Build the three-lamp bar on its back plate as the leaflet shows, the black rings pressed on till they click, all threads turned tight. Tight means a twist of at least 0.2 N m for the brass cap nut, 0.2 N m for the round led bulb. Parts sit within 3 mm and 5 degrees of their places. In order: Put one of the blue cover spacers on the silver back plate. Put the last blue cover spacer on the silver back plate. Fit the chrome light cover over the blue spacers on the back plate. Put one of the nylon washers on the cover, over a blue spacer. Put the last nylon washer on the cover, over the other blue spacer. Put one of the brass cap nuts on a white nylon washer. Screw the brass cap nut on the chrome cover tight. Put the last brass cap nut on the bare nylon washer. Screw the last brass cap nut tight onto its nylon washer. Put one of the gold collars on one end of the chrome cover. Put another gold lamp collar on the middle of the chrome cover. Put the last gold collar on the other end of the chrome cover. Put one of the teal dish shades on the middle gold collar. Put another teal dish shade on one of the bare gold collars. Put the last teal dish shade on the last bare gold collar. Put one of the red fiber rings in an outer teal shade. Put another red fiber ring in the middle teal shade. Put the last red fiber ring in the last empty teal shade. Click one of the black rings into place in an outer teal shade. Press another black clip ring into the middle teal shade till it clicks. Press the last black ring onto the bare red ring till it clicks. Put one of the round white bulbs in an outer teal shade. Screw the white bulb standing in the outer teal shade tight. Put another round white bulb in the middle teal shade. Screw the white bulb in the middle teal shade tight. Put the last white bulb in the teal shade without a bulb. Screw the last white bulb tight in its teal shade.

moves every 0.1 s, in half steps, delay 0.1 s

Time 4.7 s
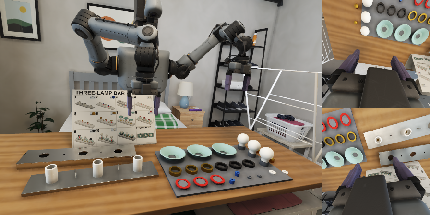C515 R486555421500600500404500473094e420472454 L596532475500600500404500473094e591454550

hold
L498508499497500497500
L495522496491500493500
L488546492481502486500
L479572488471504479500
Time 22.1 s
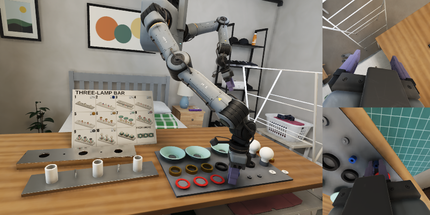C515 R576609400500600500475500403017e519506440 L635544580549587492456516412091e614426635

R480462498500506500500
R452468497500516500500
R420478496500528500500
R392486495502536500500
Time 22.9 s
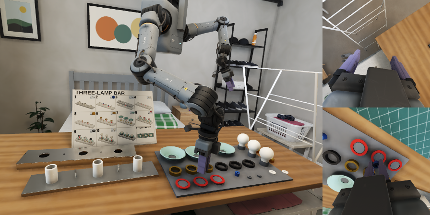C515 R542598398500600499439499421017e484512436 L635543580549587492456516412091e613426635

R376490491500544500500e391472501
R376490493500542500500e390448491
R376490493500542500500e398448499
R378490495502542500500e408462518
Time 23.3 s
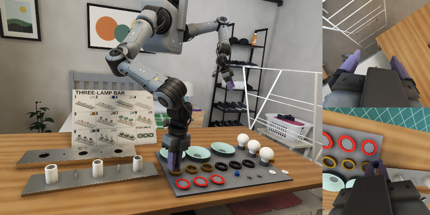C515 R515596396500600498417499444017e460506437 L635543580548587492456516412091e613426635

R376490495502542500500
R376490493500542500500
R376492495500542500500
R378492495500542500500
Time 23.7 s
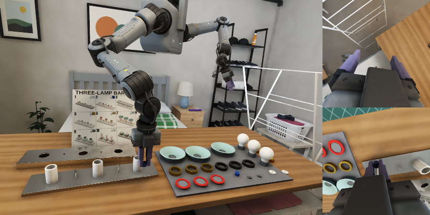C515 R491594395500600499405500470017e441499442 L635544580548587492456516412091e613426635

R378490493500544500500
R376492493500542500500
R376494495500542502500
R378498495500542502500
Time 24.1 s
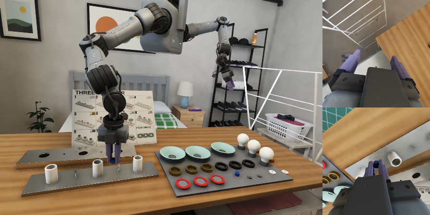C515 R464592394501600499400501502017e428495452 L635543580549587492456516412091e613426635

R380504493500542500500e481500528
R390512495500538500500e492506519
R414520497500530500500
R446526498500518500500
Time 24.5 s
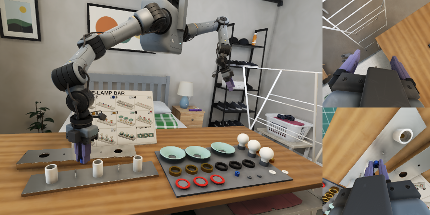C515 R438592393500600500406500533017e424494458 L635544580549587492456516412091e613426635

R478528498500508502500
R496522498
R500512500
hold
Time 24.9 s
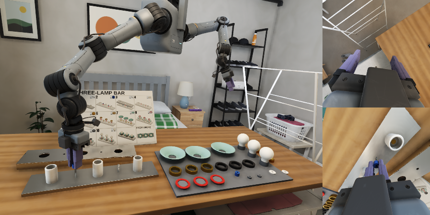C515 R431598392500600500409500542017e425496458 L635543580549587492456516412091e614426635

R502500500
hold
hold
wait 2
R504502500
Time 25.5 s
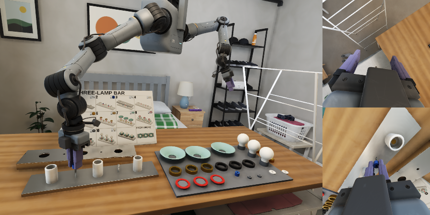C515 R431598392500600500409500541017e425496458 L635544580549587492456516412091e614426635

R506504503
R504504502
R500506500
R498508500
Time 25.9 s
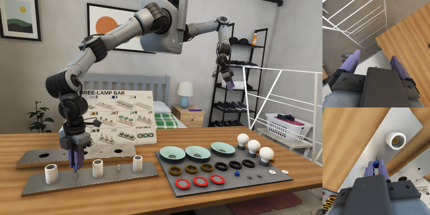C515 R431599393500600500409500541017e425497458 L635544580549587492456516412091e614426635

R500510500
R500510500
R500514500
R500518502
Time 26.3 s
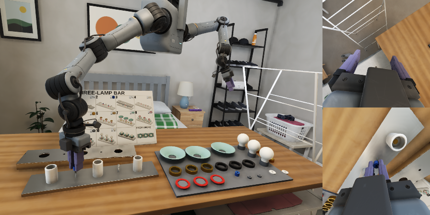C515 R431600392500600500409500541017e426497458 L635544580549587492456516412091e614426635

R500520504
R499520506
R500500504
hold
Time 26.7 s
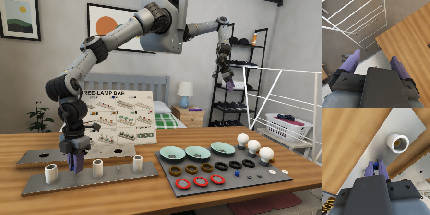C515 R431602392500600500409500541017e427498457 L635544579549587492456516412091e614426635

hold
hold
hold
hold
R500494502
